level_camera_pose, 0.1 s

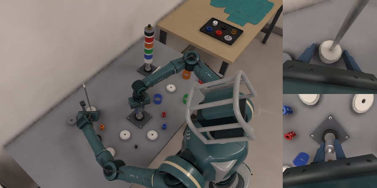R -10 1165 779, 0 100 0, -94 0 -35, 25. L -292 1219 807, -1 66 75, 100 0 1, 78. Base. Camera 1239, 0 79 61, 100 0 0
R498791445500600500406500465025 L427805452499566575600500501078 B500500500

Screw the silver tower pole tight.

R498791445500600500401500513016
